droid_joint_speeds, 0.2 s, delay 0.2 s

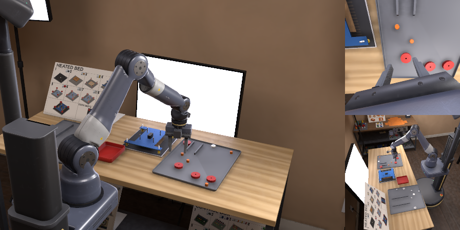R joints 24 46 79 1 55 -38, 514 -203 89, 0 1 -100, 23 -97 -1, 56. Torso joints 499. Base. Camera -966 -744 976, 85 33 -42, 37 -93 3

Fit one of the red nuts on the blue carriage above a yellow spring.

[0.01, 0.11, 0.01, -0.02, -0.10, 0.02, 0.49, 0.000, 0.000, 0.000, 0.00]
